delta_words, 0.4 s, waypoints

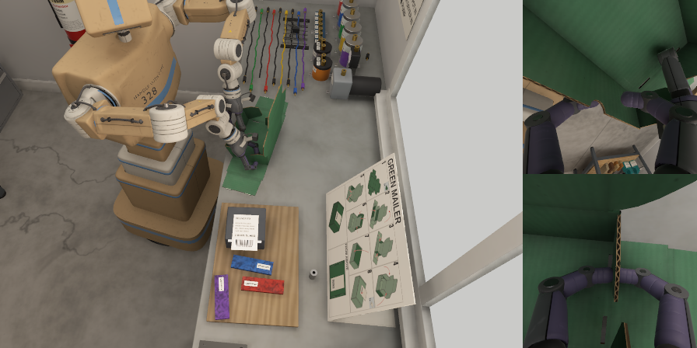R 7 1100 758, 58 81 -13, -23 1 -97, 0, tips 0 -3 127, 0 12 127. L -77 1063 863, 7 91 -41, 51 -38 -77, 23, tips 0 20 130, 0 -19 130. Base. Camera 1101, 1 84 54, 100 -2 0

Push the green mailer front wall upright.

R left 2 down 10 near 2 tipnear 1 tipright 5t500510494i500483492 L right 22 up 10 near 6 open 2t500500500i500499500 B500500500
